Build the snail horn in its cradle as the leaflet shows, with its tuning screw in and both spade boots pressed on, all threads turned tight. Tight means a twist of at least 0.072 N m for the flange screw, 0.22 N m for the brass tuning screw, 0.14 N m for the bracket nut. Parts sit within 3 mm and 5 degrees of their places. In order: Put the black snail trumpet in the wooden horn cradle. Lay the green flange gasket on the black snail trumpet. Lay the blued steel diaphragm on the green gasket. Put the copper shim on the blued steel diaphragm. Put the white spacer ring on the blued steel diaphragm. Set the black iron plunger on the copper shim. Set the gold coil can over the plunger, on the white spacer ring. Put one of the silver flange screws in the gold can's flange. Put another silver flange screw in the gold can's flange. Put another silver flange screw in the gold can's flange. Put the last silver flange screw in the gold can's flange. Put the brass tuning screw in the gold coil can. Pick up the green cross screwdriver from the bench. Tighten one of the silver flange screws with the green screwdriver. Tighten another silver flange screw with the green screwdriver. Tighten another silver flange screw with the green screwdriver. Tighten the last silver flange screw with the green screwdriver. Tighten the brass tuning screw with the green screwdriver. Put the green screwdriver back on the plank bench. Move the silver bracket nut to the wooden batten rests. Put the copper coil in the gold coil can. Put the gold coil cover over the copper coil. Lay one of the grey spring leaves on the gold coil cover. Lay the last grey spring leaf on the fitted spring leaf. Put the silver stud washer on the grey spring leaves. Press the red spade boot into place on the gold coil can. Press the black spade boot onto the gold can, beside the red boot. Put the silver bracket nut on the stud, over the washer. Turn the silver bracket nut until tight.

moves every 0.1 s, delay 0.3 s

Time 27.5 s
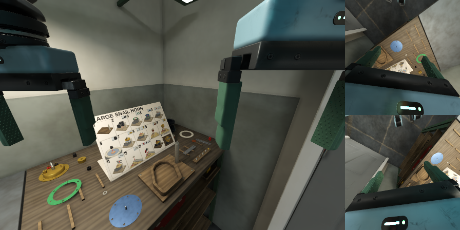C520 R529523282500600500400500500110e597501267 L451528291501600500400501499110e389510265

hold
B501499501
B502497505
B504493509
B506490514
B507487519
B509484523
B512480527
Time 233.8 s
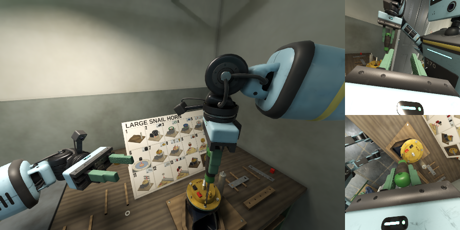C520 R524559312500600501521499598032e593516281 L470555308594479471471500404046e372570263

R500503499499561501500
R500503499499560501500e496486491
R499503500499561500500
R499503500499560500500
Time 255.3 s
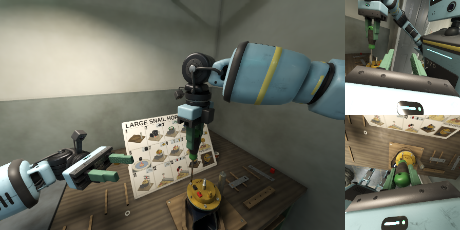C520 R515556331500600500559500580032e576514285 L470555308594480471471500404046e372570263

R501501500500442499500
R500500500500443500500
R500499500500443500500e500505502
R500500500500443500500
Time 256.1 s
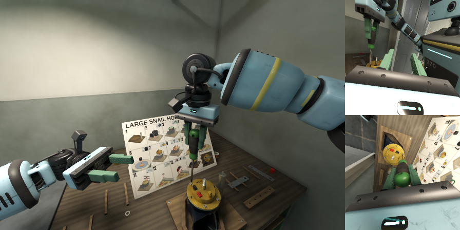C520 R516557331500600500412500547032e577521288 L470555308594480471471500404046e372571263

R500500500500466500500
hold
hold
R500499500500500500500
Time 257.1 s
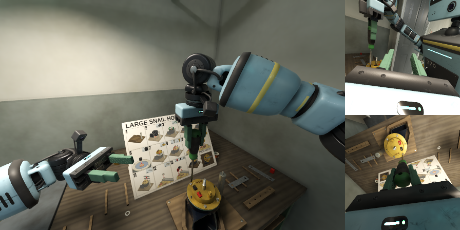C520 R516557331500600500406500466032e577524290 L470555309594479471471500404046e372571263

R500506500500516500500e502497498
R500502500500533500500
R500502500500547500500
R500502500500556500500
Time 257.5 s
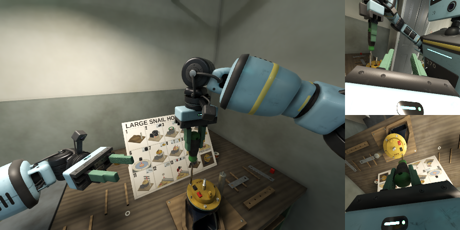C520 R515559331500600500405500467032e577523289 L470555309594479471471500404046e372571263

R500502500499559500500e499491496
R501502500499560500500
R500502500499560500500
R500502500499560499500
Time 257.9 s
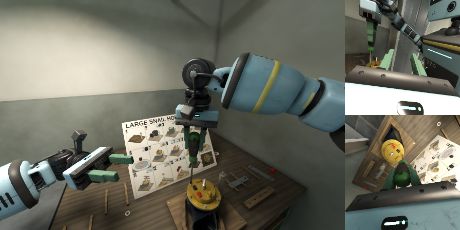C520 R515559331499600500405499530032e578521288 L470555309594479471471500404046e372571263

R500502500499558499500
R501502499499555499500
R501502499499555500500
R501503499499557500500
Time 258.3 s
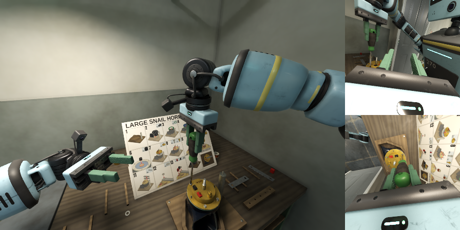C520 R515559331499600500464499593032e577517286 L470555308594479471471500404046e372571263

R500503500498559499500
R500503500498561499500e493488494
R500503499498561499500
R500503499499561500500
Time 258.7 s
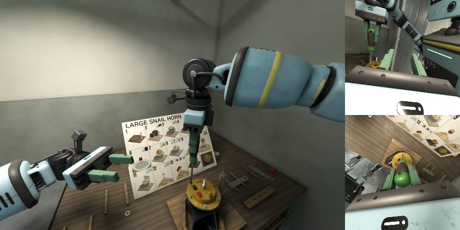C520 R516559331499600501544500590032e577514285 L470555308594480471471500404046e372571263

R500503499499560500500
R499503499498560500500e492488493
R499503499498560500500
R499503499498560500500
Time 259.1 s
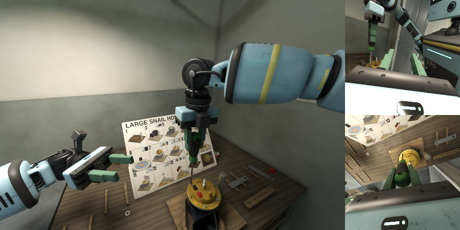C520 R516559331499600501598500521032e576509282 L470555308594479471471500404046e372571263

R499503499499560500500
R499503499499559500500
R499501500499540500500
R499498500499513500500
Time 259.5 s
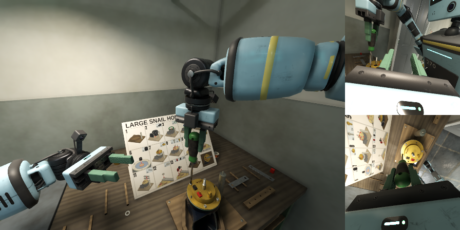C520 R516559331500600501578501437032e573504279 L470555308594479471471500404046e372571263

R500495500499499500500
R500493499500497501500e504503503
R500495499500482500500e511516512
R500498500500460500500e512522515
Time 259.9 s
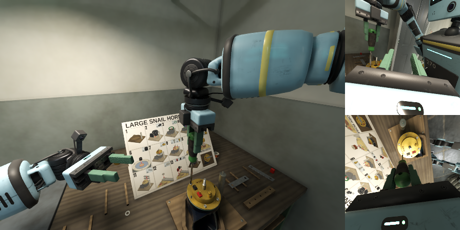C520 R515559331500600500532500405032e570501277 L470555308594479471471500404046e372570263

R500500501500447500500
R500500500500443500500
R500499500501443500500
R500500500501444500500
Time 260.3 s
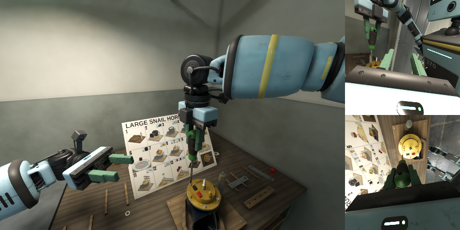C520 R515557331500600500559500419032e573506281 L470555308594480471471500404046e372571263

R500500500500443500500
R500500500500443500500e502508505
R500500500500444500500
R500500500500446500500e501503501
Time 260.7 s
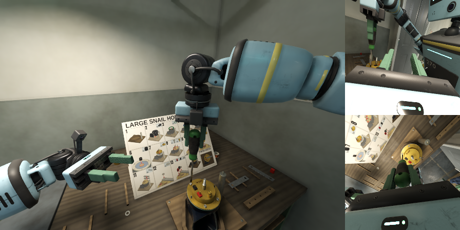C520 R515557331500600500600500491032e576512284 L470555308594480471471500404046e372570263

R501501500500446500500
R500499500501445500500
R500499500501444500500
R500500500500443500500
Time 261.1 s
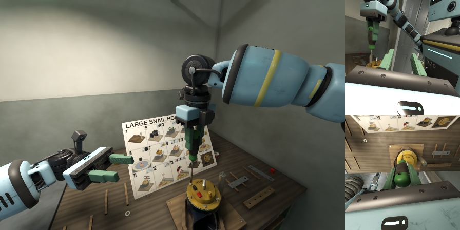C520 R515557331500600500574500567032e576515286 L470555309594480471471500404046e372571263

R500500500500443500500e500506503
R500500500500443499500
R500499500501442499500
R500500500500443500500
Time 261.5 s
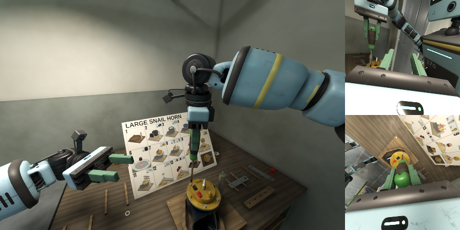C520 R515557331500600500499500600032e577519287 L470555308594480471471500404046e372571263

R501500500500443500500
R500500500500442500500e500505502
R500500500500442500500
R499500500500442500500
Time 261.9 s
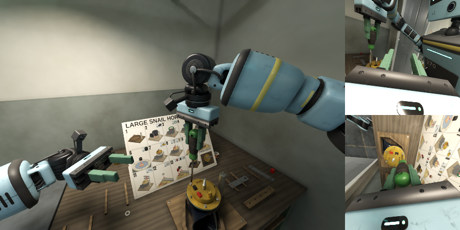C520 R516557331500600500424500565032e577522289 L470555308594479471471500404046e372570263

R499500500500456500500
R500500500500478499500
hold
hold
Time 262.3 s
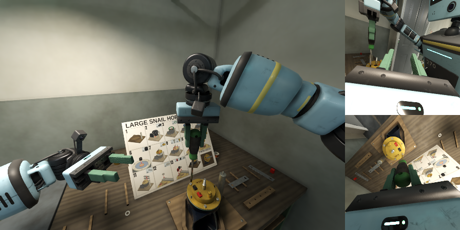C520 R515557331499600500401499485032e577525290 L470555308594480471471500404046e372570263

R500501500e502497498
R500502500e503495497
R500505500501500501500e504496498
R500508500501503501500e505497498
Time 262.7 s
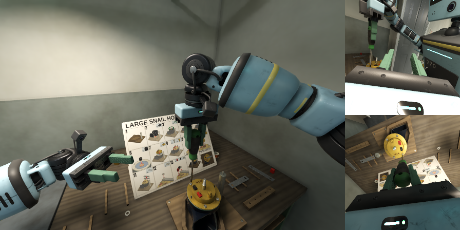C520 R515557331500600500406500466032e576525290 L470555308594480471471500404046e372570263

R501507500500517500500e503497498
R500502500500533500500e501496498
R500502500499547500500
R500503500499556500500
